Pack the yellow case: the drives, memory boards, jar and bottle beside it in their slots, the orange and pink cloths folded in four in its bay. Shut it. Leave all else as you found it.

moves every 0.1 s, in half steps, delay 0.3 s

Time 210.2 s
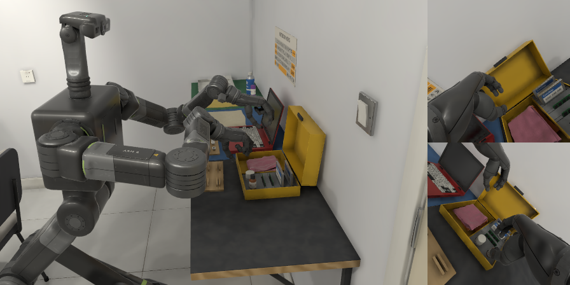C523 R512637532521597510589477539035t515522624i524572625m506572625r490540566l479539560e475599439 L541623572539591490409540508028t515475624i524432625m506432625r490460566l479461559e448635621

R496486386494512515500 L568460469505486493500
R495486388494512515500 L564480487
R496484386494512515500 L555496496
R496484393495510513500 L547512502
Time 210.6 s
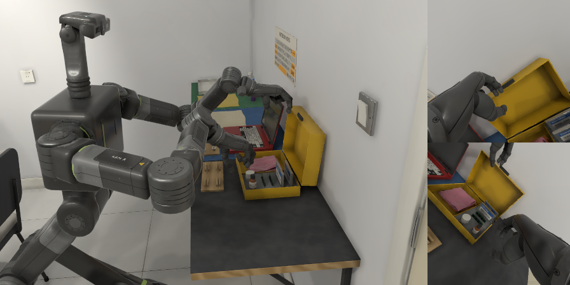C523 R511634508512599505594487532035t515522624i524572625m506572625r490540566l479539560e469596421 L556610563545589501411545498028t515475624i524432625m506432625r490460566l479461559e465628605

R495488410496508511500 L532522500499500497500
R496490436497506507500 L521522502
R498494462498504506500 L510518502
R499496487 L504510501
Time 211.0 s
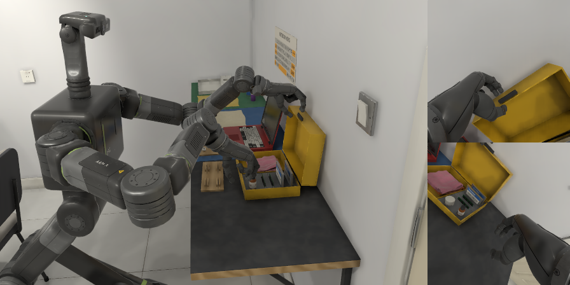C523 R510632486503600501597497525035t515522624i524572625m506572625r490540566l479539560e459593406 L567610562546589502411546496028t515475624i524432625m506432625r490460566l479461559e470624598

R499498497499502502500
hold
L497498501
hold
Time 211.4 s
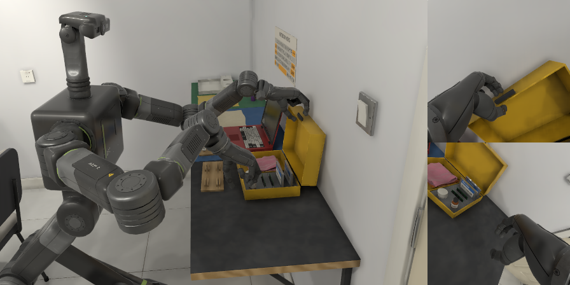C523 R510631479500600500597500523035t515522624i524572625m506572625r490540566l479539560e455592401 L570614562547588502412547496028t515475624i524432625m506432625r490460566l479461559e470625597

Lt500497500i500501500m500503500
Lt500495500i500504500m500505500
Lt500495500m500505500
Lt500495500i500504500m500505500
Lt500501500i500504500m500505500
Lm500505500
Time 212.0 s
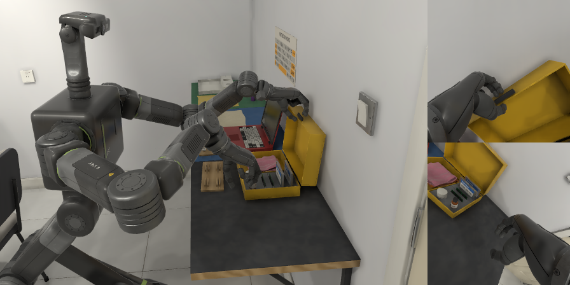C523 R510631479500600500598500522035t515522624i524572625m506572625r490540566l479539560e455592401 L570614562547588502412547496022t515472624i524434625m506435625r490460566l479461559e470625597

Li500504501m500505500
Li500504500m500505500
Li500505500m500503500
Li500506500m500500499
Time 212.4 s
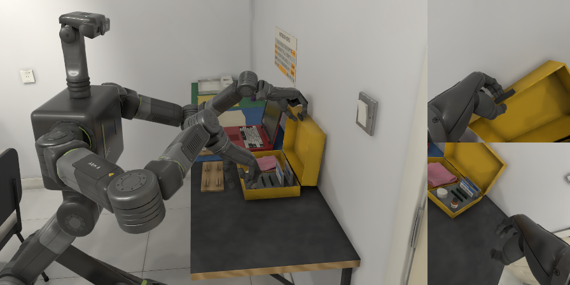C523 R510631479500600500598500522035t515522624i524572625m506572625r490540566l479539560e455592401 L570614562547588502412547496017t515472625i524438625m506441625r490460566l479461559e470625597

Li500505500
Li500506500m500499500
Lt501494499i499502499m500503500
Lt501490498i498503498m500505499r500500498l500499498
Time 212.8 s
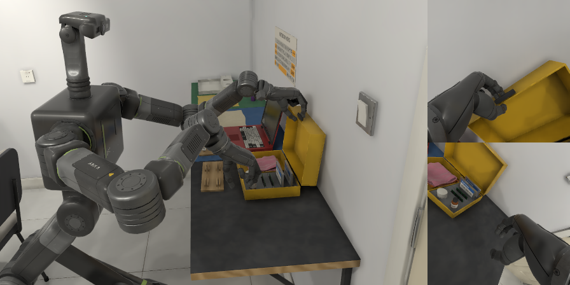C523 R510631479500600500598500522035t515522624i524572625m506572625r490540566l479539560e455592401 L570614562547588502412547496014t515473625i524444626m506444625r490460566l479461559e470625597

L496498500t501490498r500500497l501500497
L484496502t500492498r500500497l501500497
L469496503r500500497l501499498
L447494504t500494499m499505498l500499498
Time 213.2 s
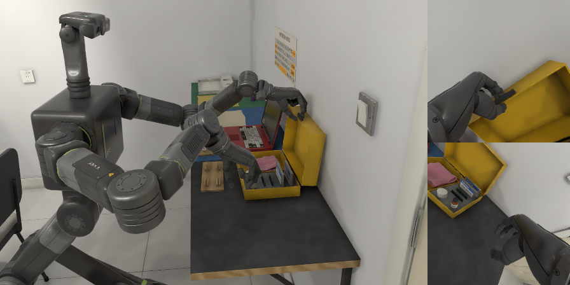C523 R510631479500600500598500522035t515522624i524572625m506572625r490540566l479539560e455592401 L570614562547588502412547496011t515471624i523446625m507444625r490460565l478461558e470625597

L429496504501500498500r500499498
L412504503500500494500t500494498i500505498m499507497
L400512501500500489500t500493498i499506498r500499498l500499499
L397524499500498485500t500492498i499506498m500506498l500499498e439550544
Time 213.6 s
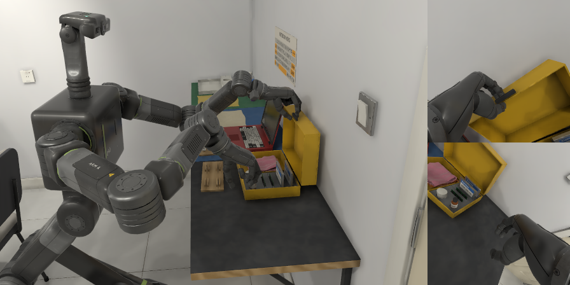C523 R510631479499600500598501522035t515522624i524572625m506572625r490540566l479539560e455592401 L563613562547588502412547496009t515468624i523445625m506444625r490460561l479460555e468627599

L401534499501498481500t500491498r500499498
L405546500501500477500t501491498r500499498l500499498
L409554500500500474500i499505498m500504498r500499498l500499498
L418558499500500472500t501491497m499505498r499499498
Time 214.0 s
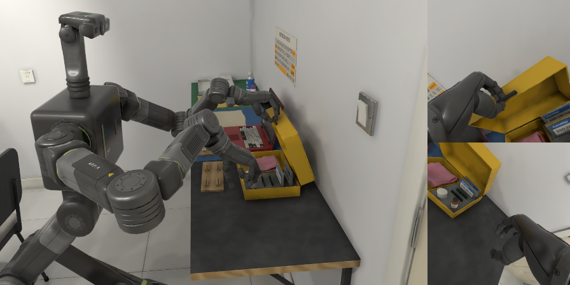C523 R510631479500600500598500522035t515522624i524572625m506572625r490540566l479539560e455592401 L544616561555583503417555496003t515466623i523448625m506447624r490459559l478459553e459635607

L429558499502500473500
L435564500502500473500e396544523
L440568499502498473500e393540515
L446570500502498475500
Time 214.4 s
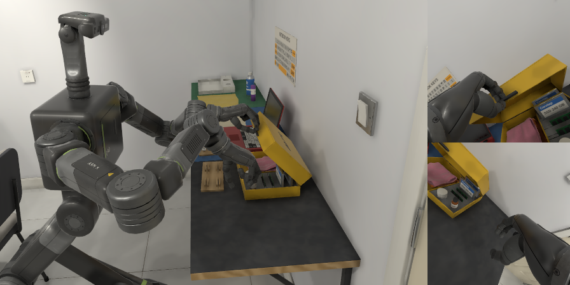C523 R510631479499600500598500522035t515522624i524572625m506572625r490540566l479539560e455592401 L528625561569572503428569496002t515466624i523448624m506448624r490457557l478458551e441647614

L457564500501500477500
L465560501501500481500
L470558501500500483500t500489497i499504499
L474552500502500486500
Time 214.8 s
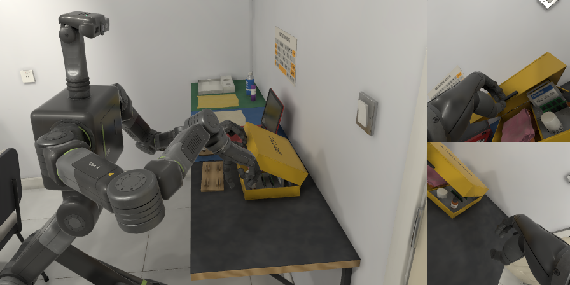C523 R510631479500600500598500522035t515522624i524572625m506572625r490540566l479539560e455592401 L517638560581558504442581497002t516466624i523449624m506449625r490457556l478458551e420656617

L480546501501500487500e458510492
L485540500502500490500
L487536499501500492500
L489532500500500494500
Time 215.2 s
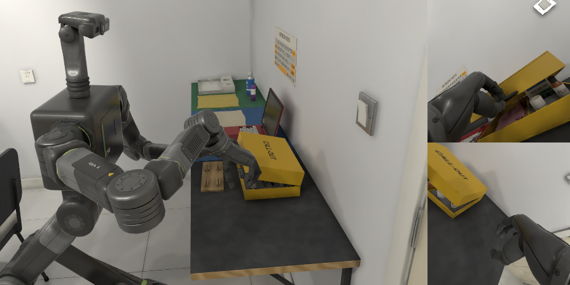C523 R510631479499600500598501522035t515522624i524572625m506572625r490540566l479539560e455592401 L512649560587549504451587498002t516465624i523448625m506448625r490457556l478458551e405660614

L494528500500500496500t500490497i499506498m500505498
L496522500500500496500t499495498i499504499m500503499
L500516500t501498500i500502500r500500501l501501501
L500510500r500501502l501501502
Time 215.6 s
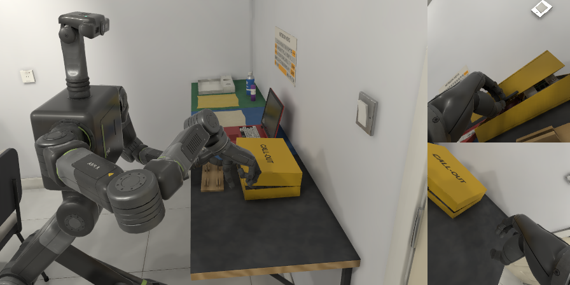C523 R510631479500600500598500522035t515522624i524572625m506572625r490540566l479539560e455592401 L510656560590544504456590498000t515462623i523450624m505450624r490457556l478458551e400662613

hold
hold
Lr500500501l500500501
hold
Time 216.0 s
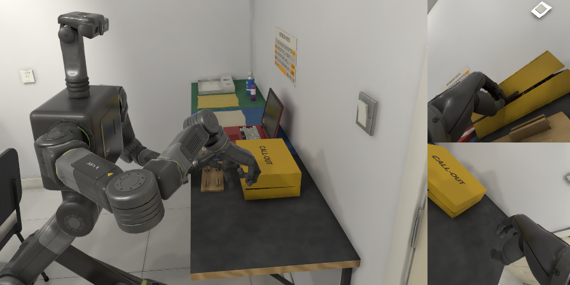C523 R510631479500600500598500522035t515522624i524572625m506572625r490540566l479539560e455592401 L509658560591542504458591498000t515460623i524450625m506450624r490458558l479459553e398662612

L503506499t500500499i499502499m500501499r500500501
L501510498500500506500t500503500i500497500m501496500r500501503l500500502
L497514497499500508500t500506501i502489501m501491501r500501505l501503504
L497514497500500511500t500507502i501491500m500490501r500500504l501502504
L499512497500500511500i500493499m500493500r500500502
L501510498500500511500i499497499m500496500r500500502l500500502
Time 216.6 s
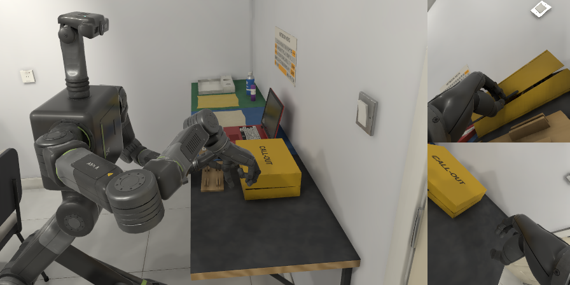C523 R510631479500600500598500522035t515522624i524572625m506572625r490540566l479539560e455592401 L509659560590543504457590498000t515462623i524447626m506447624r490459561l478459555e398662612

L500512500500500511500i498498499
L502514501499500513500i499500500
L502514501499500513500i499502500m500502500r500501501
L504516501500500511500m500504500
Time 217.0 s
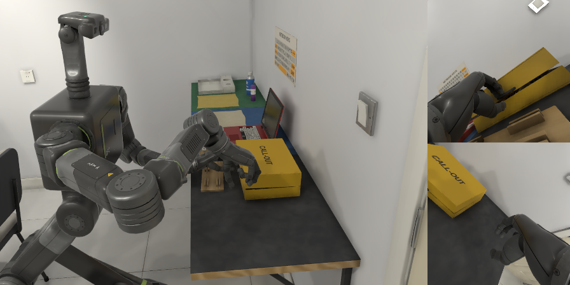C523 R510631479500600500598500522035t515522624i524572625m506572625r490540566l479539560e455592401 L508661560587549504451587498017t515468624i524436625m506436625r490459565l478461559e398662612

L504518501500500511500i499505500m500506500
Li500505499m500506499
Li500506499m499507499
Lm499508498
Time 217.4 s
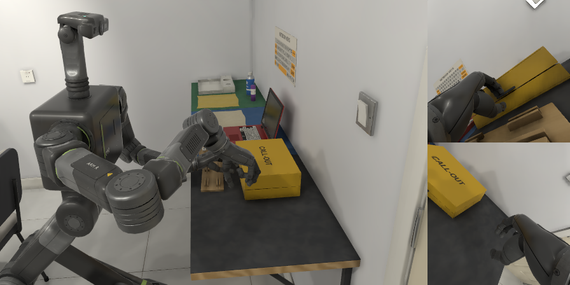C523 R510631479500600500598500522035t515522624i524572625m506572625r490540566l479539560e455592401 L508663560584554504446584497019t515468625i523435626m507434626r490460566l478461559e398662612

Li499507499m499509498
L504514501m500510497
L504512501t500504500i499503498m500506497
L502508501500500506500t500509500i499496498m500500497
L497500501501500509500t500514500i499489498m500493497
L493482501499500513500i500488499m499491497
L488462502500500517500t500507500i500490500m499491499
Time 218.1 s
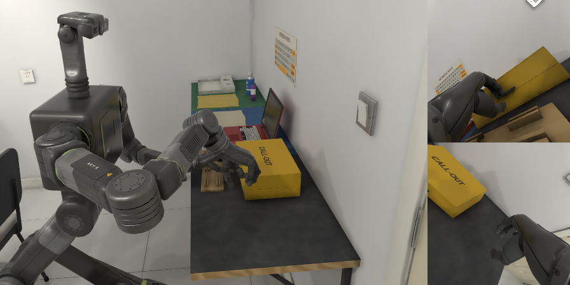C523 R509631479500600500598500522035t515522624i524572625m506572625r490540566l479539560e455592401 L508663560584555504446584497018t515469625i524436626m507434627r490460566l478461559e398662612

L486450503498500525500i501496501m500494501
L484448502498500536500
L483448504498500549500e580476521
L483450504498500558500m500500501e601476511
